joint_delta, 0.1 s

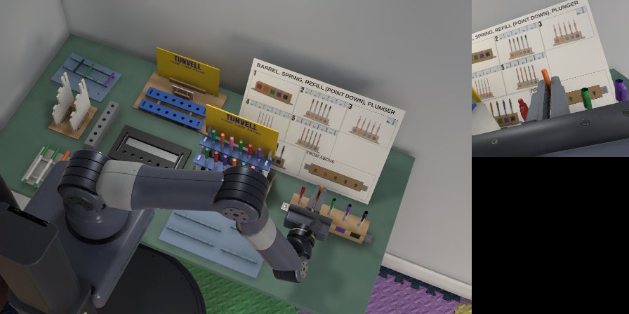R joints 81 76 75 97 86 28, 360 -471 154, 100 2 0, 2 -100 0, 6. Torso joints 572. Base. Camera -488 -543 1689, 48 17 -86, 41 -91 4

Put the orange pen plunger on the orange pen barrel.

R500501499500499502515 B500500500
